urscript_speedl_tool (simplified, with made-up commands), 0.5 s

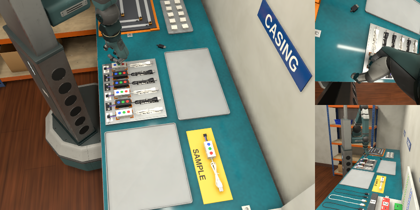R -191 803 784, -55 80 23, 74 60 -31, 12, tips 36 12 124, 21 42 63, 5 36 101. Base. Camera 846, -1 82 57, 100 1 0

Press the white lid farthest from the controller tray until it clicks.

speedl(in_tool([0.002, 0.019, 0.034, 0.00, 0.04, 0.06]), a=5)
rq_move(223)
set_thumb([0.000, 0.000, 0.000])
set_index([0.000, 0.000, 0.000])
set_middle([0.002, 0.001, 0.000])
set_base([0.000, 0.000, 0.000])
